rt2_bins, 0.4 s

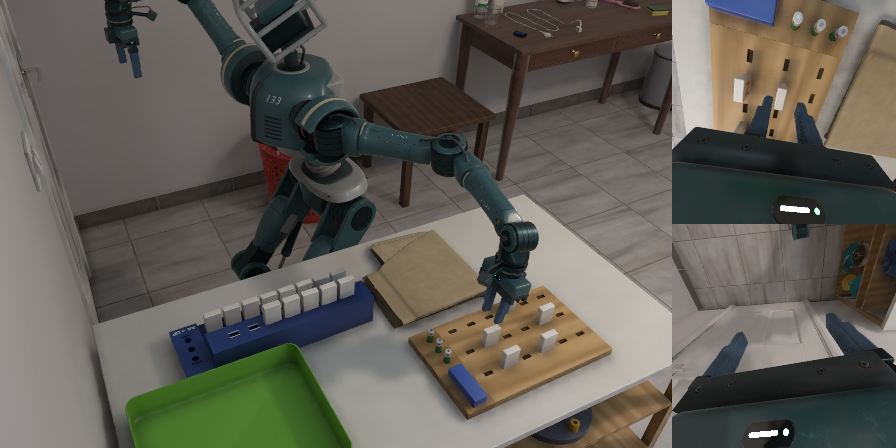R 381 -293 417, 0 0 -100, 0 100 0, 110. L -15 783 125, 13 -2 -99, -14 -99 0, 32. Base. Camera 843 1407 1141, -45 -65 -61, -83 56 0

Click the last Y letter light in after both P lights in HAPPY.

0 128 128 128 128 128 128 0 124 130 112 128 128 129 181 128 128 128
